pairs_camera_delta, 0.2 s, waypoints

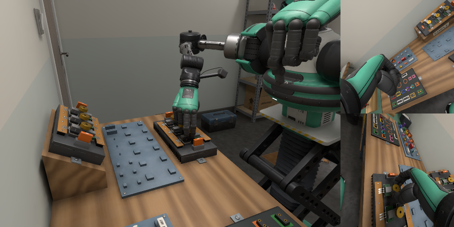R 65 54 711, 0 92 39, -20 38 -90, 17, tips 19 32 123, 24 64 125, 6 64 124, -10 43 56, -22 42 51. L 181 -59 360, 0 93 38, 93 -14 35, 0, tips 21 -44 81, 17 -48 125, 6 -43 74, -10 -40 66, -22 -38 60. Base. Camera 387, 0 -93 -38

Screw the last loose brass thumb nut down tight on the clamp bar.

R: position x=+0 y=-1 z=+0 rotation rx=+0.1 ry=+0.3 rz=+0.1 grip=+1 thumb thumb_x=+1 thumb_y=-1 thumb_z=+0 index index_x=+0 index_y=+1 index_z=-1 middle middle_x=+0 middle_y=+1 middle_z=+0 ring ring_x=+0 ring_y=-1 ring_z=+0 little little_x=+1 little_y=-1 little_z=+1 | L: position x=+0 y=-1 z=+1 rotation rx=+0.1 ry=+0.3 rz=+0.4 thumb thumb_x=+0 thumb_y=+0 thumb_z=+0 index index_x=+0 index_y=+0 index_z=+0 middle middle_x=+0 middle_y=+0 middle_z=+0 ring ring_x=+0 ring_y=+0 ring_z=+0 little little_x=+0 little_y=+0 little_z=+0 | base forward=+0 left=+0 turn_left=+0.0
